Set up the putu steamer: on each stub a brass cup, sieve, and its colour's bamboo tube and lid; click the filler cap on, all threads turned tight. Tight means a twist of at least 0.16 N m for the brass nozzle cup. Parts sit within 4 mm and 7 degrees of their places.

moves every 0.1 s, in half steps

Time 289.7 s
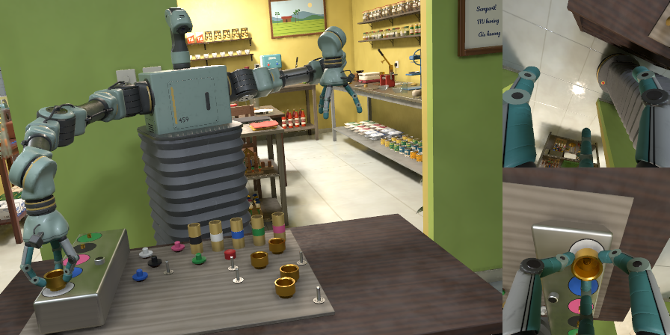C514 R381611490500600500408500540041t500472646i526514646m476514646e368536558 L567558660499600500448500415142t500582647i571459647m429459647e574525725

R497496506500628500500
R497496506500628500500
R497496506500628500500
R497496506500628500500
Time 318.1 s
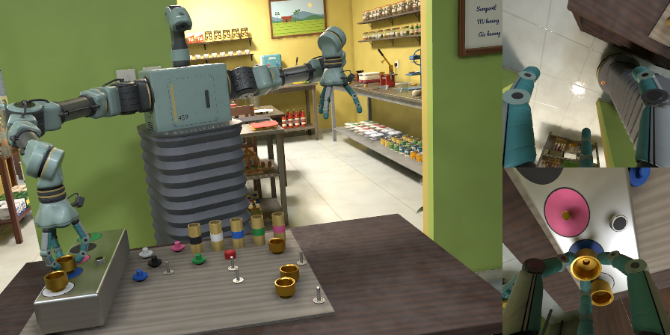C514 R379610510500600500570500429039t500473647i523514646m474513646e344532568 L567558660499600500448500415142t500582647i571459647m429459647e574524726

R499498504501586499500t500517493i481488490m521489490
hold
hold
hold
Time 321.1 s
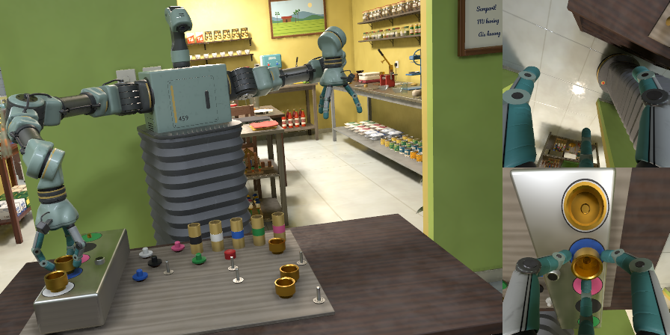C514 R379611510500600500406500534052t500466647i529517647m470517647e345527567 L567558660499600500448500415142t500582647i571459647m429459647e574524725

R497496503500372500500
R499498504500372500500
R500498503500372500500
R500498503500372500500
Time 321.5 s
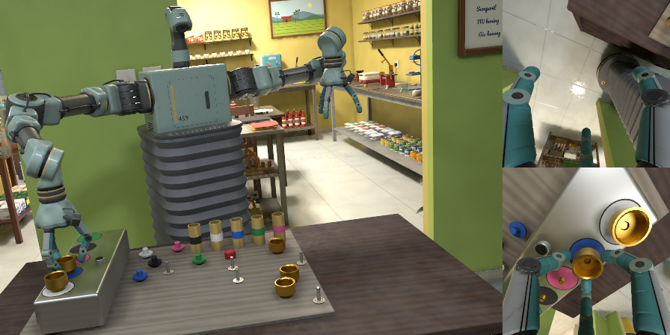C514 R379610510500600500406500467052t500466647i529517647m470517647e345526567 L567558660499600500448500415142t500582647i571459647m429459647e574524725

R499498501500372500500
R499498501500370500500
R499498501500370500500e510494495
R499496501500378500500
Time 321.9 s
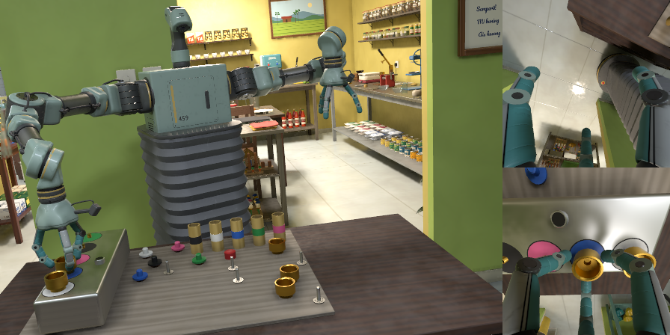C514 R379611510500600500467500406052t500466647i529517647m470517647e346526567 L567558660499600500448500415142t500582647i571459647m429459647e574524725

R499496501500416500500
R500496503500458500500
R500498503
hold
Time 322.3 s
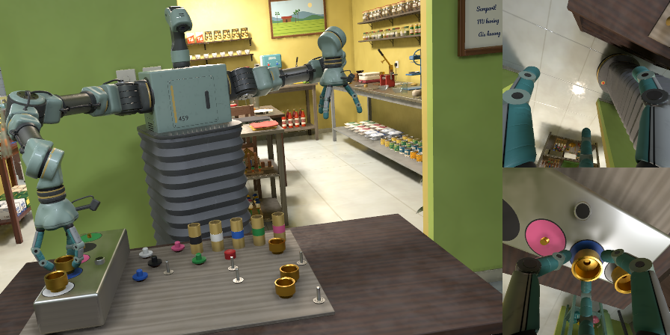C514 R379610510500600500503500400052t500466647i529517647m470517647e346525567 L567558660499600500448500415142t500582647i571459647m429459647e574524725

hold
R499498501500504500500t500505500i497498500m504498500
R499498501500512500500i496497500
R499496501500548500500t500505500i496497500m504497500
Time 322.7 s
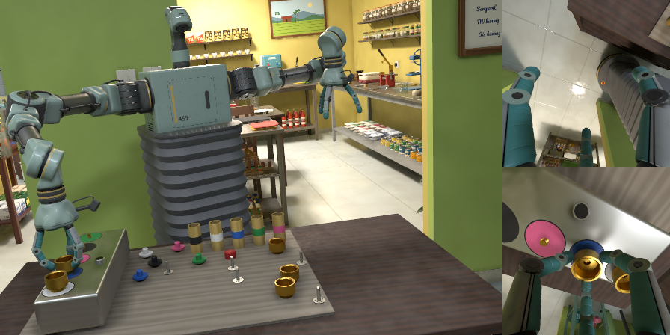C514 R379611510500600500498500400045t500470647i527515647m473516647e346525567 L567558660499600500448500415142t500582647i571459647m429459647e574524725

R500496503500588500500t500501500i499499500m501499500
R499498504500616500500t500505498i493497497m507496497
R499498504500626500500t500511496i486492494m515491494
R499498501500628500500t500516493i479489490m520487490e506502497
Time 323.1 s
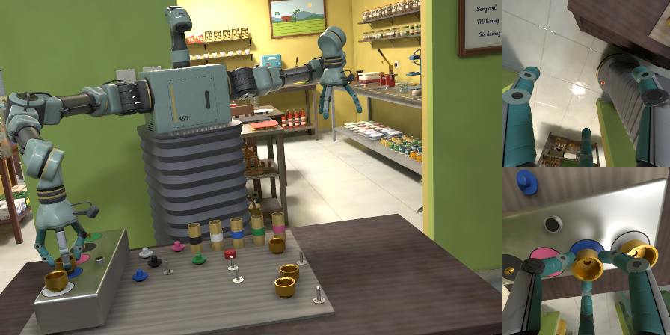C514 R379611510500600500436500423041t500473646i526514646m475515646e346526567 L567558660499600500448500415142t500582647i571459647m429459647e574524725

R499496501500628500500t500514494
R499496504500628500500
R499496504500628500500i480490491
R499496504500628500500
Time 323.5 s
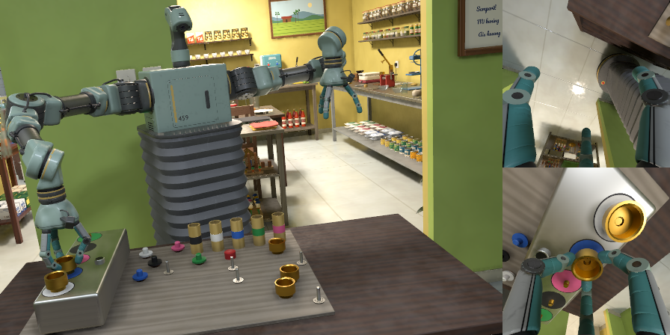C514 R379611510500600500400500491040t500473646i526513646m476515646e346526567 L567558660499600500448500415142t500582647i571459647m429459647e574524726

R499496504500630500500m518489492
R499496504500630500500
R499496504500630500500
R499496504500628500500
